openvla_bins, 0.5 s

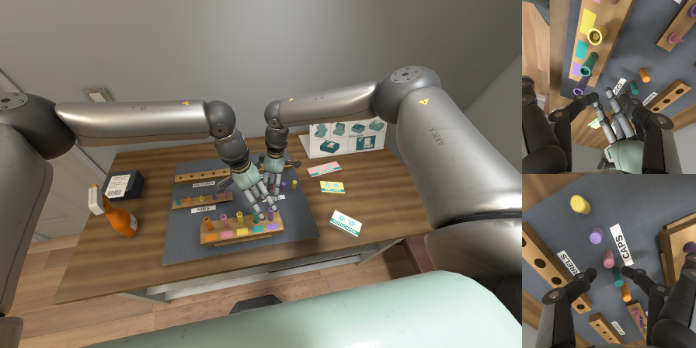R 48 25 767, -1 66 75, -17 74 -65, 35, tips 0 -27 145, 23 102 129, 0 26 146, -23 101 131. L -25 62 639, 21 58 79, -49 -63 60, 30, tips 0 24 145, 23 -102 130, 0 -23 146, -23 -102 130. Base. Camera 712, 0 -63 -78

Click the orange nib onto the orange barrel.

69 140 127 128 128 128 72 128 128 128 128 128 128 128 128 128 128 128 128 51 96 160 121 116 135 60 128 128 128 128 128 128 128 128 128 128 128 128 128 128 128
